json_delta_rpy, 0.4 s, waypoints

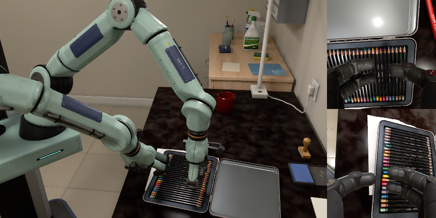R 429 401 59, -16 50 -85, 78 59 21, 19, tips 0 -22 158, 15 20 160, -15 20 160. L 564 483 61, 0 0 -100, 60 -80 0, 22, tips 0 23 159, 15 -22 160, -15 -22 160. Camera 1155 -83 785, -70 52 -48, 60 80 -2

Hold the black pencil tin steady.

{"right": {"position": {"x": -1.5, "y": 1.1, "z": -5.9}, "thumb": {"thumb_x": 0.0, "thumb_y": -0.1, "thumb_z": 0.1}, "index": {"index_x": 0.0, "index_y": 0.3, "index_z": 0.1}, "middle": {"middle_x": 0.0, "middle_y": 0.3, "middle_z": 0.1}}, "left": {"position": {"x": 0.1, "y": 0.2, "z": -4.2}, "rotation": {"roll": 0.0, "pitch": -0.1, "yaw": 0.0}, "thumb": {"thumb_x": 0.0, "thumb_y": 0.0, "thumb_z": -0.5}, "index": {"index_x": 0.0, "index_y": 0.1, "index_z": 0.0}, "middle": {"middle_x": 0.0, "middle_y": 0.1, "middle_z": 0.0}}}
